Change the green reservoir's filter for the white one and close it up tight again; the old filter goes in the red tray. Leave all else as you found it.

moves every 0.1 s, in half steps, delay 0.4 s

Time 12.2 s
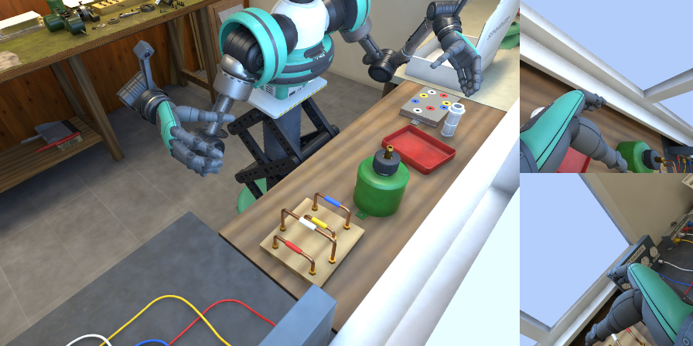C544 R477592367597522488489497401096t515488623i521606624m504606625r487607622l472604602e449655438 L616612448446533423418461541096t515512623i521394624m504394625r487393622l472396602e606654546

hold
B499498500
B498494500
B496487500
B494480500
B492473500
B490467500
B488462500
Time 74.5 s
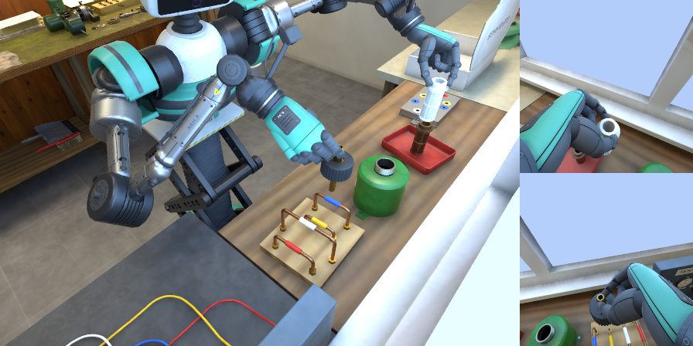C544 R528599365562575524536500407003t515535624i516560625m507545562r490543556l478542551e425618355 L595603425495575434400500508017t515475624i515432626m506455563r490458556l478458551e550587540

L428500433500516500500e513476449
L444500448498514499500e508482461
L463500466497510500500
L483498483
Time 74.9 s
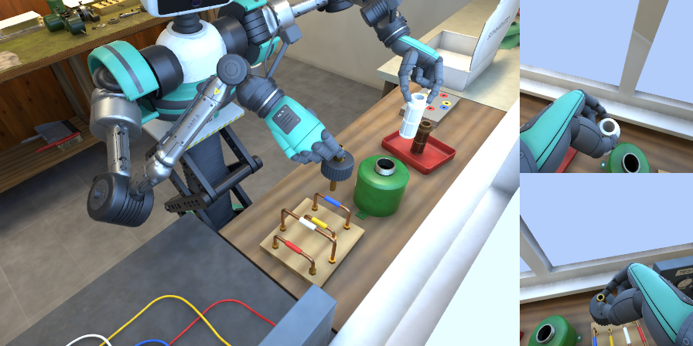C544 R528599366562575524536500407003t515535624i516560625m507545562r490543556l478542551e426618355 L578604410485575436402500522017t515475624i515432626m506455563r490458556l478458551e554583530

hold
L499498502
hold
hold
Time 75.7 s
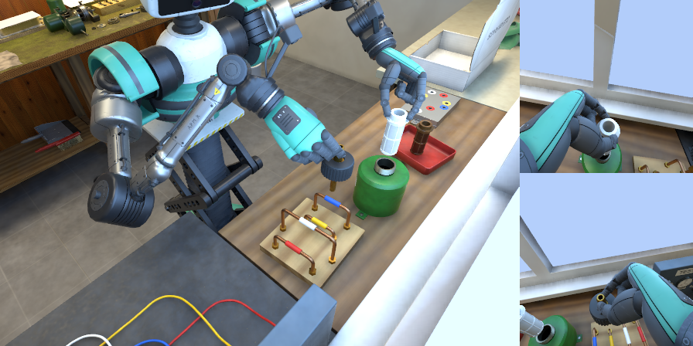C544 R528599366562575524536500407003t515535624i516560625m507545562r490543556l478542551e426618355 L565604398479575437405500532017t515475624i515432626m506455563r490458556l478458551e556579522

L503528502
L500522500
L499518502
L500516500
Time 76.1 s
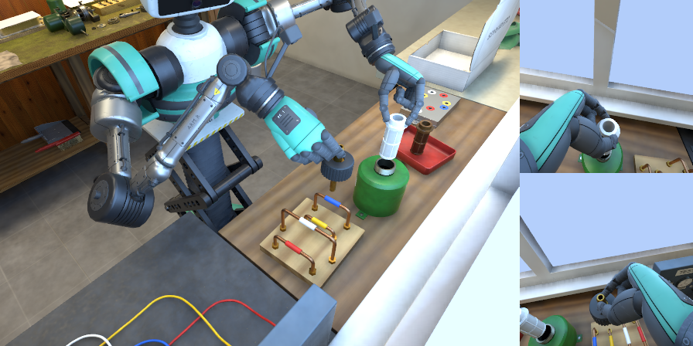C544 R528599365562575524536500407003t515535624i516560625m507545562r490543556l478542551e426618355 L566608398479575437405500532017t515475624i515432626m506455563r490458556l478458551e556580522

L499516502
L499516502
L499510502
hold
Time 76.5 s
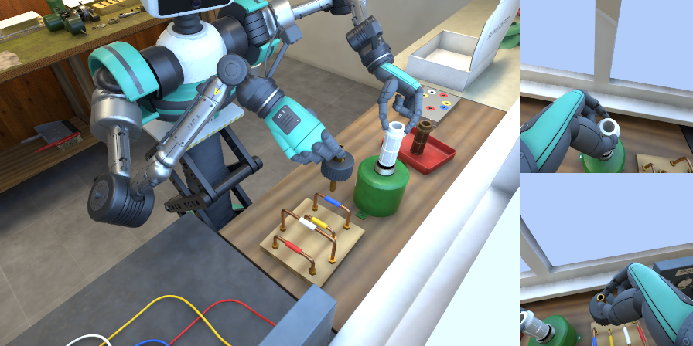C544 R528599366562575524536500407003t515535624i516560625m507545562r490543556l478542551e426618355 L566613398479575437405500532017t515475624i515432626m506455563r490458556l478458551e556582522

hold
L500512500
L500528500
L500546500
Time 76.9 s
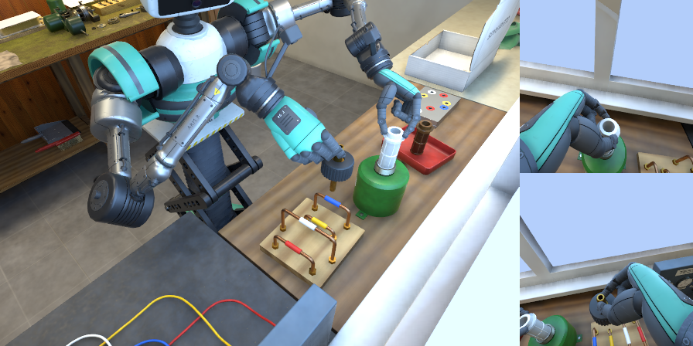C544 R528599365562575524536500407003t515535624i516560625m507545562r490543556l478542551e426618355 L566616398479575437405500532017t515475624i515432626m506455563r490458556l478458551e556583522

L499554502e502510497
L499556502
L497552500
L497542500
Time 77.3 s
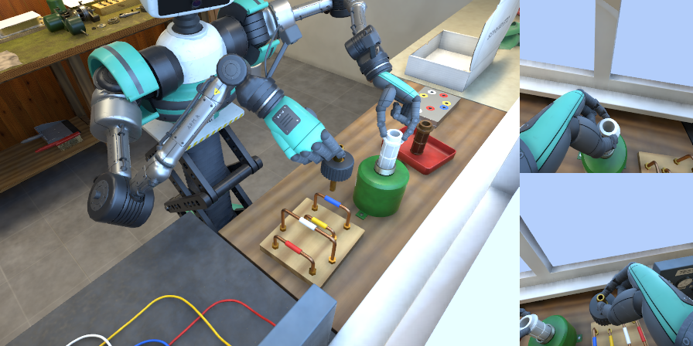C544 R528599366562575524536500407003t515535624i516560625m507545562r490543556l478542551e426618355 L566619398479575437405500532017t515475624i515432626m506455563r490458556l478458551e557584522

L500530500
L500520500501500498500
L499518502
L500516503
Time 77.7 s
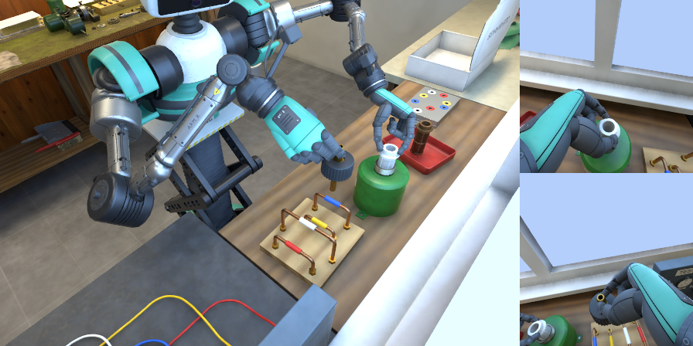C544 R528599366562575524536500407003t515535624i516560625m507545562r490543556l478542551e426618355 L566629398479575437405500532017t515475624i515432626m506455563r490458556l478458551e557587522

L502516501
L502510501
hold
hold
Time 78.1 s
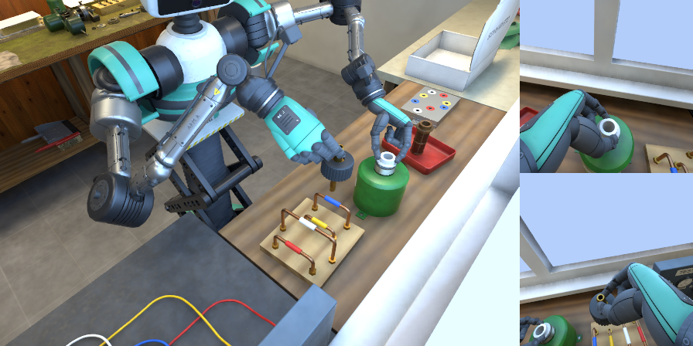C544 R528599365562575524536500407003t515535624i516560625m507545562r490543556l478542551e426618355 L566635398479575437405500532017t515475624i515432626m506455563r490458556l478458551e558589521

Lt499485497r500499500
hold
Lt499492499i501509498
Lt500500499i500500501r500501500
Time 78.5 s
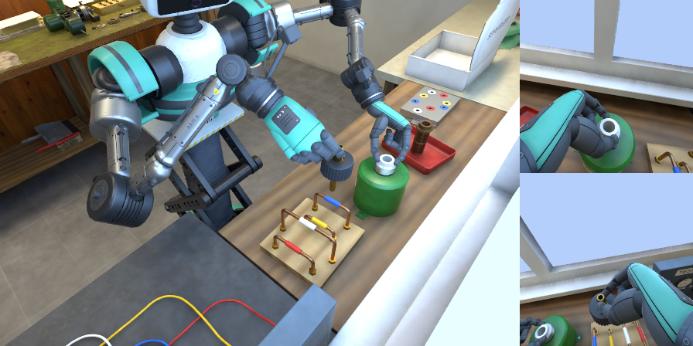C544 R527599366562575524536500407003t515535624i516560625m507545562r490543556l478542551e426618355 L566636398479575437405501532017t516476624i516432626m506455563r490458556l478458551e558590521

Lt500501500i500499500
Lt500502500i500498500
L500504500t500502500i500497499
Lt500502500i500496500
Lt499509500i500488500m500501504r500500503l500501503
Lt498511500i499487500m500502507r500501504
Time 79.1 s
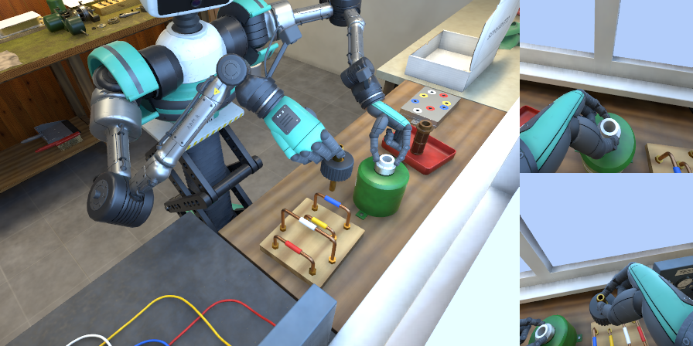C544 R528599366562575524536500407003t515535624i516560625m507545562r490543556l478542551e426618355 L566636398479575437405501532019t516478624i516432626m506455563r490458556l478458551e558590521

Lt497511500m500501509r500503504l501502506
Lt498504500i499498500r500501506l500501504
R505498507 L500488503t500498500i500502500m500499504l500500502
R517500517500496500500 L502472507l500500502
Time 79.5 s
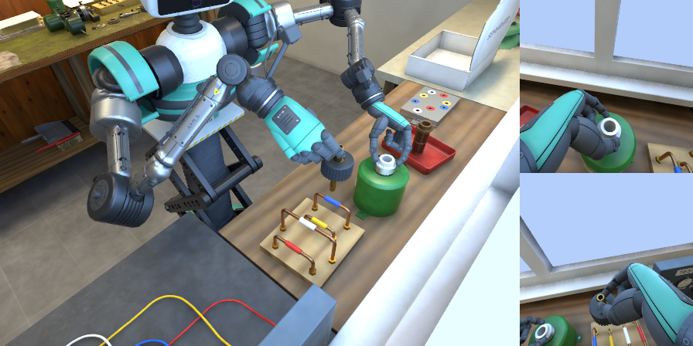C544 R528599366562575524536500407003t515535624i516560625m507545562r490543556l478542551e426618355 L566637398479575437405500532027t517482624i516424626m506456565r490458558l478459552e558590521

R538500533500492500500 L507458516500502500500m500500502r500500502
R558502549500488500500 L514450527500504500500i500501500
R571504562500484500500 L529452544500508500500r500500501l501500502
R577504570500482500500 L548458564503514500500e477498564
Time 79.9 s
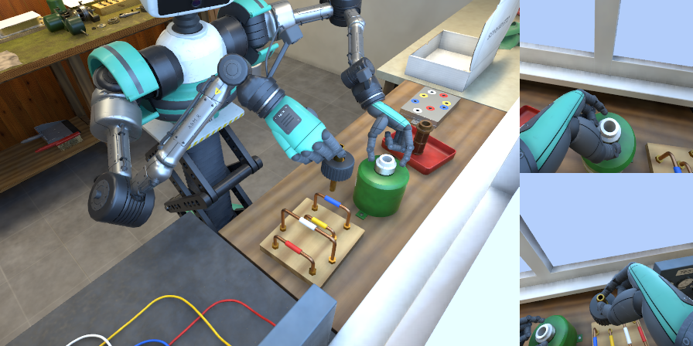C544 R528599366562575524536500407003t515535624i516560625m507545562r490543556l478542551e426618356 L566636398479575437405500532035t515488624i515420625m506456573r490460564l478460557e558590521

R579502571500482500500 L564464580503518500500
R579502571500484500500 L571466587501520498500
R577506570500484500500 L569472586501520498500
R577504564498484499500e561486533 L566470581503520500500
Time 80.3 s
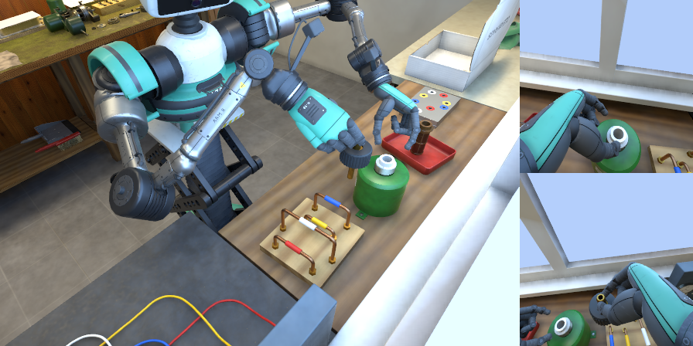C544 R540600376559575530545500411003t515535624i516560625m507545562r490543556l478542551e436617358 L570627404477575438406500535033t515486624i515421625m506457574r490460566l479461559e556588527

R564504554500486497500e549486529 L554474567503518500500
R546502539501490498500 L540480550501514498500
R525496523501494498500 L522486530501508498500
R510498510
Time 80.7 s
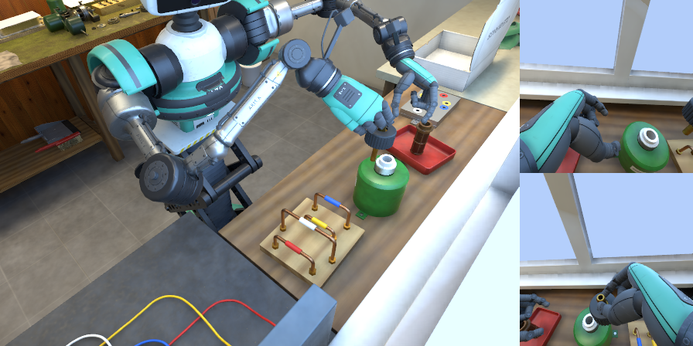C544 R556601391555575536555500416002t515535624i516560625m507545562r490543556l478542551e449615365 L584620421470576443412500547033t515486624i515421625m506457574r490460566l479461560e550591541

hold
hold
R498498499
hold
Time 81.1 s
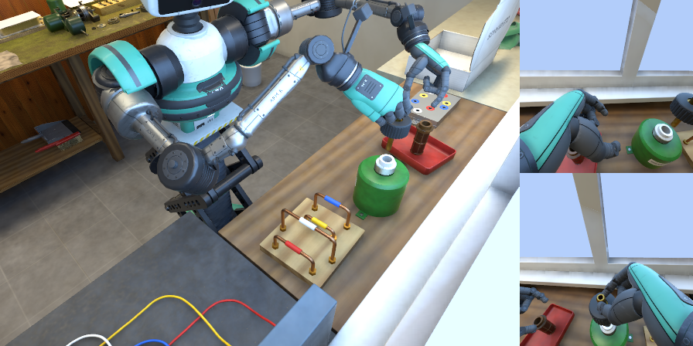C544 R564602398553575540560500420002t515535624i516560625m507545562r490543556l478542551e457613370 L591617430465577446416500554032t515486624i515421625m506457574r490460566l479461560e547592545

hold
hold
R497496500
hold
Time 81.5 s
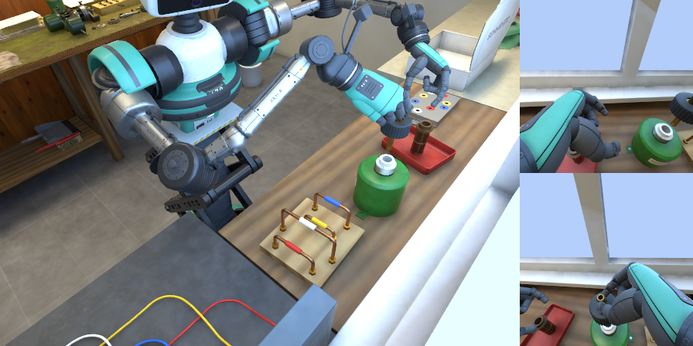C544 R565602398553575540560500420002t515535624i516560625m507545562r490543556l478542551e457613370 L591617430465577446416500554032t515486624i515421625m506457574r490460566l479461560e547592545

hold
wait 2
Lt500502501i500496501m499500504
Lt500510501i503487501m499495522
Lt500519500i505482500m498478541
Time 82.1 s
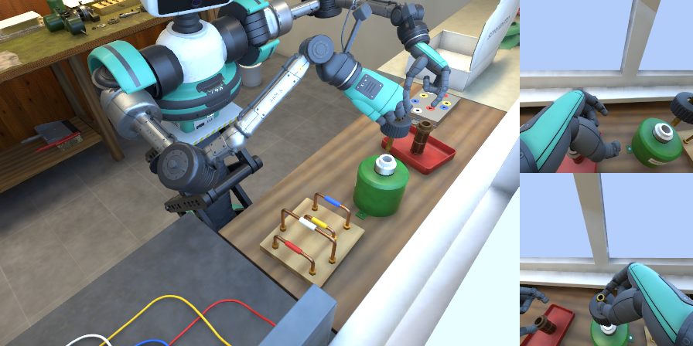C544 R564601398553575540560500420002t515535624i516560625m507545562r490543556l478542551e457613370 L591617430465577446416500554032t515486624i515421625m506457574r490460566l479461560e547592545

Lt500522498i506479498m500446544
Lt500517498i506486498m500448528
Lm502460508
Lm501482500
hold
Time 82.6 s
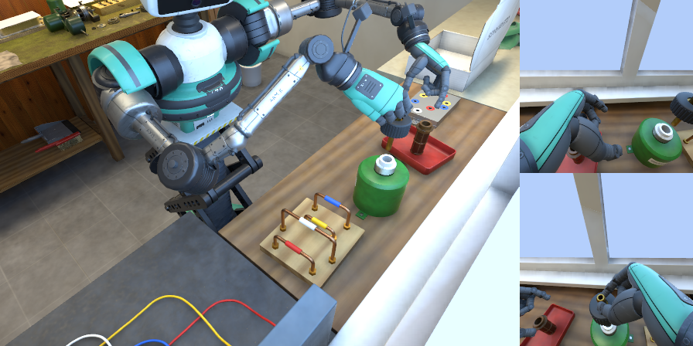C544 R564601398553575540560500420002t515535624i516560625m507545562r490543556l478542551e457613370 L591617430465577446416500554050t515496625i518409626m505452598r490460566l479461560e547592545

hold
hold
hold
hold
